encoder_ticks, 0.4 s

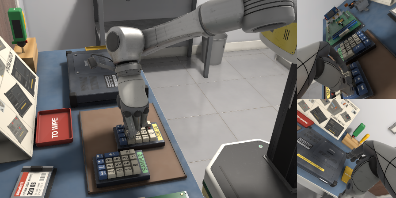R joints 92 71 -59 113 -101 87 -117, 562 -179 257, 0 0 -100, 100 0 0, 104, tips 9 -10 133, 25 112 135, 7 113 135, -11 113 131. L joints 98 46 -110 88 89 -92 151, 710 298 40, 0 0 -100, 7 -100 0, 3, tips 17 -37 122, 19 -64 124, 7 -48 67, -11 -46 61. Torso joints 610. Camera 827 956 569, -21 -82 -54, -97 23 2
3096,2852,1374,3330,901,3040,717,104,9,-10,133,25,112,135,7,113,135,-11,113,131,3160,2573,798,3046,3060,1000,3767,3,17,-37,122,19,-64,124,7,-48,67,-11,-46,61,610

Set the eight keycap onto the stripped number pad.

3096,2852,1374,3330,901,3040,717,104,9,-10,133,25,112,135,7,113,135,-11,113,131,3159,2573,798,3047,3059,1001,3768,6,17,-35,122,19,-65,124,7,-48,67,-11,-46,61,610
